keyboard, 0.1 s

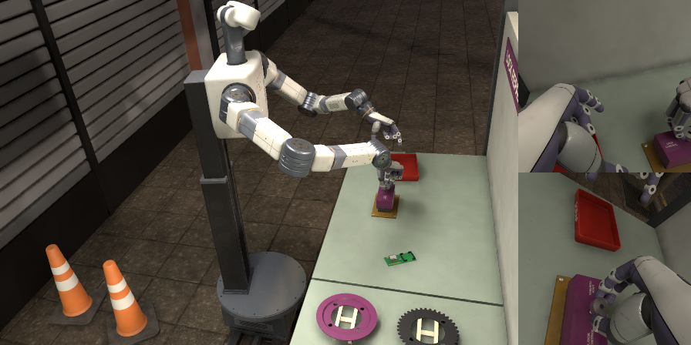R 349 1005 1481, -1 100 0, 66 0 75, 17, tips 15 31 124, 23 63 125, 6 63 125, -10 41 57, -22 41 52. L 387 924 1641, -2 83 -55, -96 14 23, 55, tips 15 1 124, 16 -95 125, 6 -43 74, -10 -40 66, -21 -39 60. Base. Camera 1101, -6 51 85, 99 13 0

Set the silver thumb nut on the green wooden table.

R> a2 r3 s6 x15 L> a5 f8 s21 i1 e1 j1 x7 thumb 0 -3 1 index 0 2 1
